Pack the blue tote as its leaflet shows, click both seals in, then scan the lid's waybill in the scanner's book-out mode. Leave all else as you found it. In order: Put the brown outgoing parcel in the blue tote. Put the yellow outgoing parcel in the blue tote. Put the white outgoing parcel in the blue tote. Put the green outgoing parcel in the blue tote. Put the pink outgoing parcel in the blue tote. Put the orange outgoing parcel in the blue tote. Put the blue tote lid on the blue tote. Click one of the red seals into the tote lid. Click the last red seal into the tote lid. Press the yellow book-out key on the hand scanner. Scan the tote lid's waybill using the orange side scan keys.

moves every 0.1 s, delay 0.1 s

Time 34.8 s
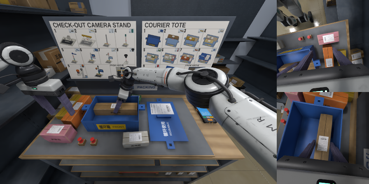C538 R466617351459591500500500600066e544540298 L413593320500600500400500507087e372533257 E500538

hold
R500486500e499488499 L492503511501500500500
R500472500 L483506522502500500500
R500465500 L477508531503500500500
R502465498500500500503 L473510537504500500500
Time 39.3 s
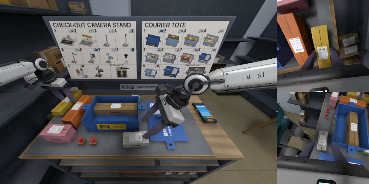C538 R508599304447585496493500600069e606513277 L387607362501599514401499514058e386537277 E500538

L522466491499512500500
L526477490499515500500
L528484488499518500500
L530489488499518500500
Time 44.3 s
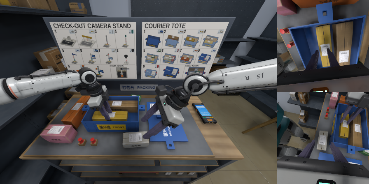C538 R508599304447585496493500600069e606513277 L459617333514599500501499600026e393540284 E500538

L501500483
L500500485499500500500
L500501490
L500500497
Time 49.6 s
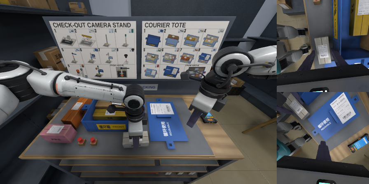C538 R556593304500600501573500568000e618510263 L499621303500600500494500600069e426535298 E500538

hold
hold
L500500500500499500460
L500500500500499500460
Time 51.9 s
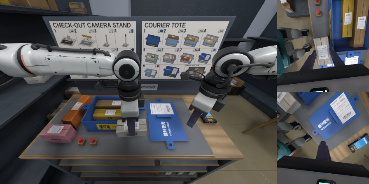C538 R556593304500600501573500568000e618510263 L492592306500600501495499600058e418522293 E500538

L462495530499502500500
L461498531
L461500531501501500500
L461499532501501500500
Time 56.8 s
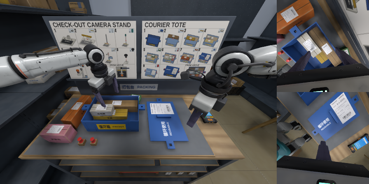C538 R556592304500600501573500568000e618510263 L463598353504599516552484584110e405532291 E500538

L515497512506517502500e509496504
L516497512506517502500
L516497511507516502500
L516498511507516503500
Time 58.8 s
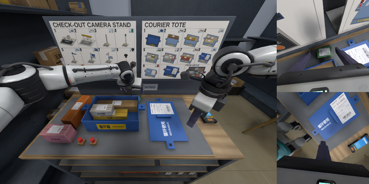C538 R556592304500600501573500568000e618510263 L495609378512585551598500478110e427539299 E500538

hold
hold
hold
hold
hold
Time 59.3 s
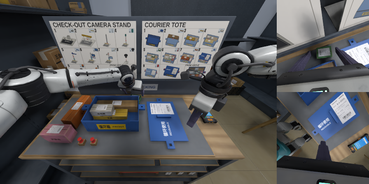C538 R556592304500600501573500568000e618510263 L495610378512585552597500477110e427540299 E500538

L500485495
L499472490e493480497
L497480485e489484496
L495499483500501500500
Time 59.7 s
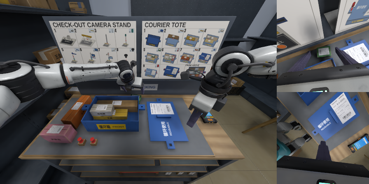C538 R556593304500600501573500568000e618510264 L494603373513585552597500477110e424535298 E500538

L496517490
L498525499
L500518501499501501500
hold
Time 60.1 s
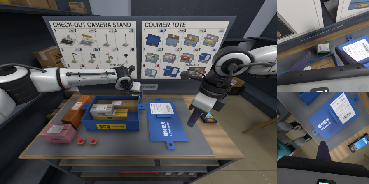C538 R556592304500600501573500568000e618510263 L494610371513585551597500476110e422538298 E500538

L500500500500500500500
hold
L500502501
L501508504
L502514508
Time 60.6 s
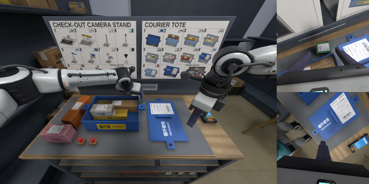C538 R556592304500600501573500568000e618510263 L494611372513585551597500476110e423539298 E500538

L502517511
L503517511
L503516510
L502514509
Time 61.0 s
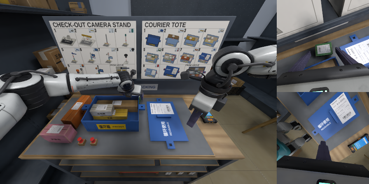C538 R556592304500600501573500568000e618510263 L495618376513585551597500476110e427544299 E500538

L501508505
L500503501
L500500500
L500500500500499500460
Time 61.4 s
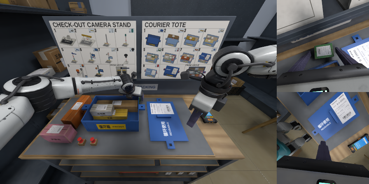C538 R556592304500600501573500568000e618510263 L495621378513585551597500476110e429546299 E500538

L500500500500499500460
L500500500500500500460
hold
L500500500500500500460
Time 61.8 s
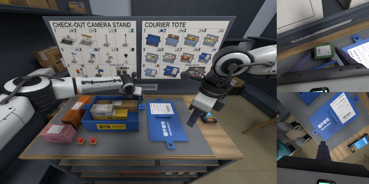C538 R556592304500600501573500568000e618510263 L495621378512585551597500476091e429546299 E500538

L498500500500500500460
L499500500500500500490
L499500500500500500490
L499500500500500500490
hold
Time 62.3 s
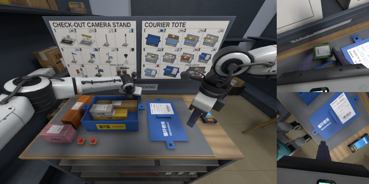C538 R556592304500600501573500568000e618510263 L496621378513585551597500477081e429546299 E500538

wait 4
L499486501
L500471501501499500500e497483499
L502459500503496498500e497476499
L502454499504493497500
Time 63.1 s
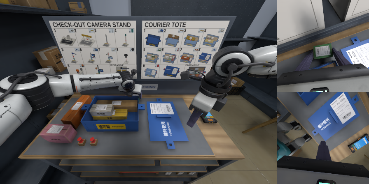C538 R556593304500600501573500568000e618510263 L496613378512584553598500478081e428540299 E500538

L499454493503493497500
L495458484502493498500
L488470472500492499500
L483481462499491500500
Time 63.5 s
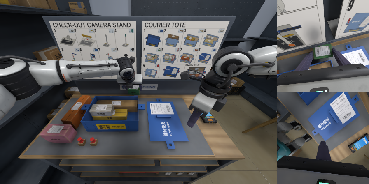C538 R556593304500600500573500568000e618510263 L494594373509581558599496489081e422530297 E500538

L479491458498493501500e479484490
L478497456497495502500e478486489
L478500455496496502500e478491489
L479501457496497502500e479494489
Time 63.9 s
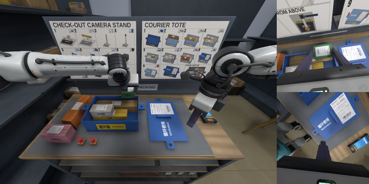C538 R556593304500600501573500568000e618510263 L485590354503582556600498499081e411525292 E500538

L483506467496499502500e482498491
L488510478e488500494
L494509488498500501500e495502498
L498504496
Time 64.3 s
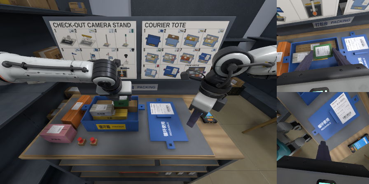C538 R556593304500600501573500568000e618510263 L478592342500585553600500501081e406524289 E500538

hold
hold
hold
L500507500
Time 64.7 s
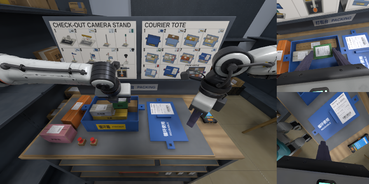C538 R556593304500600501573500568000e618510263 L478593341500585553600500501081e406525289 E500538

L499515500
L499522500
L500526500
L500528500
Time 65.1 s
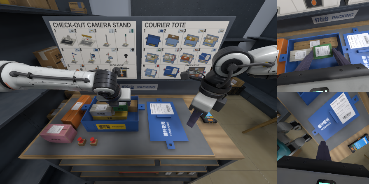C538 R556593304500600501573500568000e618510263 L478602341500585553600500501081e406529290 E500538

L500526500
L500519502
L500511505500501500510
L500504504500501500508
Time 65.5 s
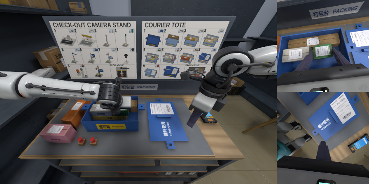C538 R556593304500600501573500568000e618510263 L478611342500585553600500500081e407534292 E500538

hold
hold
hold
hold
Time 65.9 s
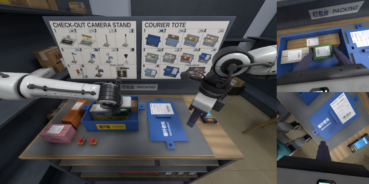C538 R556593304500600501573500568000e618510263 L478611343500585553600500500089e407534292 E500538

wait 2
L500494500
L500487500
L500485500
L502488499500500500460
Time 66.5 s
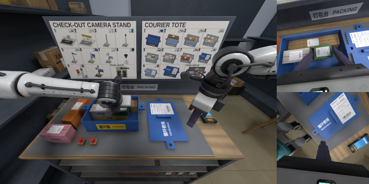C538 R556593304500600501573500568000e618510263 L478606343500585553600500500089e406532291 E500538

L510493499500500500460
L518498500500500500460e517495507
L522500500
L523500499500500500460
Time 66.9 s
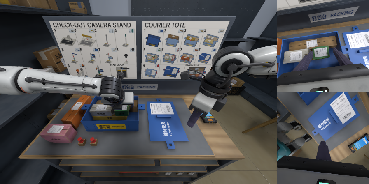C538 R556592304500600501573500568000e618510263 L483604343500585553600500500072e412530293 E500538

L521500499500500500460
L519500500500500500461
L512500500
hold
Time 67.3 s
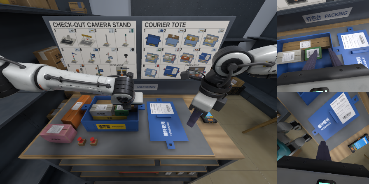C538 R556592304500600501573500568000e618510263 L492604342500585553600500500036e420530296 E500538

L500500500
L500500500501500500490
hold
L500502500500500500500
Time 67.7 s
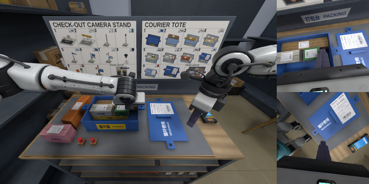C538 R556592304500600501573500568000e618510263 L492604342500585553600500500000e420530296 E500538

L500509500
L499517500
L499520500
L498518500
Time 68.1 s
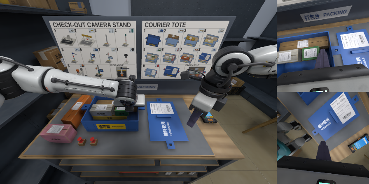C538 R556592304500600501573500568000e618510263 L492610342500585553600500500000e420534297 E500538

L494512500
L490504500
L488501500
L489500500
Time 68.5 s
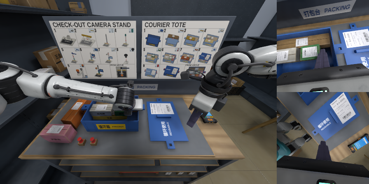C538 R556592304500600501573500568000e618510263 L489614342500585553600500500000e417535296 E500538

L493500500
L498500500
L502500500
L504500500
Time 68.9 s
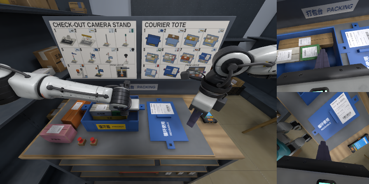C538 R556592304500600501573500568000e618510263 L487614342500585553600500500000e416535296 E500538

hold
hold
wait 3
L499500500
hold
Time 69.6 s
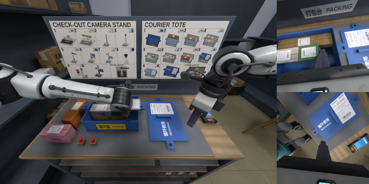C538 R556592304500600501573500568000e618510263 L487614342500585553600500500000e416535296 E500538

hold
hold
L500486500
L499471500
L496462499e491477493
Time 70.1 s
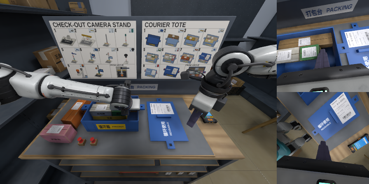C538 R556592304500600501573500568000e618510263 L487609342500585553600500500000e415532295 E500538

L490463497499498499540e488478491
L481475493497492496540
L473490490494487493540
L469497488494485492540
